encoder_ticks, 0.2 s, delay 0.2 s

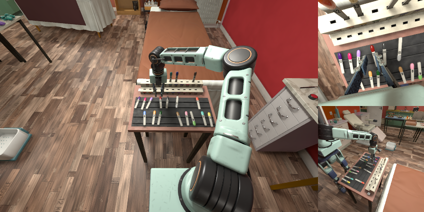R joints 26 73 71 88 106 -72 56, 580 139 80, 4 -2 -100, 4 -100 2, 27. Torso joints 439. Base. Camera -6 135 714, 61 0 -80, 0 -100 0
2339,2878,2856,3053,3252,1230,2681,27,439,0,0,2048

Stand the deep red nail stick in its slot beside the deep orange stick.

2273,2959,2841,2852,3380,1062,2528,27,439,0,0,2048
